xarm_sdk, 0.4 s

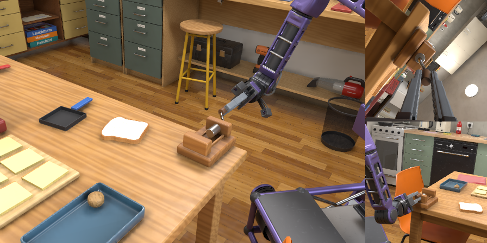R 397 -221 819, 73 68 1, -39 41 83, 17. Camera 690 556 1258, -19 -84 -51, -98 19 5
arm.set_servo_cartesian([396.8, -220.9, 819.0, 89.5, 34.3, 132.7])
arm.set_gripper_position(183)

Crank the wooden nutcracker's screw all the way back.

arm.set_servo_cartesian([393.3, -217.6, 820.1, 89.3, 41.2, 133.0])
arm.set_gripper_position(3)
